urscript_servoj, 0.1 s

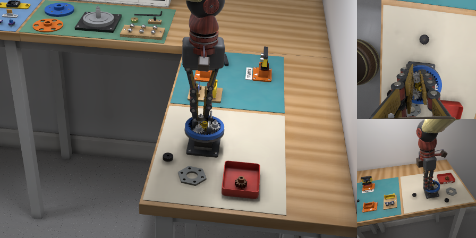R joints -21 40 32 58 0 50 -76, 703 263 86, 0 0 -100, 99 12 0, 12. Torso joints 325. Camera 754 -922 849, -7 83 -56, 99 10 2
servoj([-0.3706, 0.7058, 0.5579, 1.0044, 0.0027, 0.8643, -1.3177])
rq_move(231)
set_torso([0.325])

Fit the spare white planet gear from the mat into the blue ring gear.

servoj([-0.3701, 0.7102, 0.5582, 1.0020, 0.0028, 0.8614, -1.3185])
rq_move(237)
